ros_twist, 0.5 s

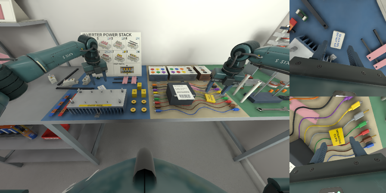R 511 -373 864, 12 -4 -99, -27 -96 0, 65. L 607 272 864, 9 10 -99, 61 -79 -2, 57. Base. Head 0 42. Camera 112 0 1183, 74 0 -67, 0 -100 0

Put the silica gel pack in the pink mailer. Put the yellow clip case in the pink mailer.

right_twist: {linear: {x: -0.001, y: 0.002, z: -0.075}, angular: {x: 0.00, y: 0.00, z: 0.00}}
right_gripper: {position: 0.063}
left_twist: {linear: {x: 0.000, y: -0.003, z: -0.080}, angular: {x: 0.00, y: 0.00, z: -0.02}}
left_gripper: {position: 0.057}
cmd_vel: {linear: {x: 0.000, y: 0.000}, angular: {z: 0.000}}
head: {pan: 0.00, tilt: 0.00}
